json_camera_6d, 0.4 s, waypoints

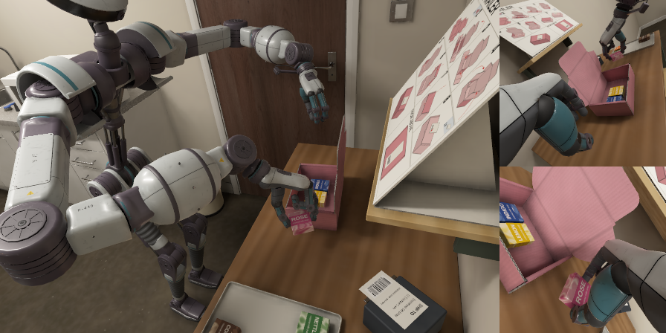R 139 139 847, 28 92 28, 96 -26 -9, 34, tips 21 19 153, 22 90 155, 9 56 79. L 242 -182 1146, 23 91 35, -21 -31 93, 36, tips 21 -30 153, 30 -87 155, 5 -86 154. Base. Camera 1576, -16 -80 -58
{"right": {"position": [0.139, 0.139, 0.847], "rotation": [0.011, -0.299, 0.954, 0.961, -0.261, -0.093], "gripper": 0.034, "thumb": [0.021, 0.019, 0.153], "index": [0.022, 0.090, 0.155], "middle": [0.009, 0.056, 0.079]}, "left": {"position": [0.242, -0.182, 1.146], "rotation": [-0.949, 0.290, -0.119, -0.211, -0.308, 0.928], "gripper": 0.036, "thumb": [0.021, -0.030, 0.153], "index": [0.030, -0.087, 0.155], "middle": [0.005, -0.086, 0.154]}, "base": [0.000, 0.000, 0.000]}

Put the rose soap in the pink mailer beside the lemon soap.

{"right": {"position": [0.179, 0.076, 0.936], "rotation": [0.342, -0.330, 0.880, 0.924, -0.053, -0.379], "gripper": 0.019, "thumb": [0.023, 0.039, 0.150], "index": [0.024, 0.073, 0.151], "middle": [0.009, 0.056, 0.079]}, "left": {"position": [0.242, -0.183, 1.146], "rotation": [-0.949, 0.291, -0.117, -0.209, -0.308, 0.928], "gripper": 0.036, "thumb": [0.021, -0.029, 0.153], "index": [0.030, -0.087, 0.155], "middle": [0.005, -0.086, 0.154]}, "base": [0.000, 0.000, 0.000]}
